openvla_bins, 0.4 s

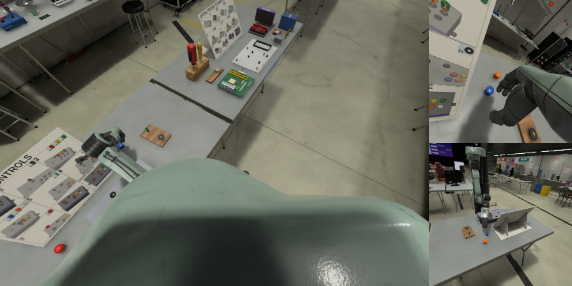R -477 18 811, 0 44 90, -43 -81 40, 52, tips 20 20 149, 31 91 150, 8 92 150, -13 48 80. Base. Camera 1616, 0 -46 -89

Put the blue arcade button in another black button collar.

97 105 148 124 129 127 114 128 128 128 128 128 128 128 128 128 128 128 128 128 128 128
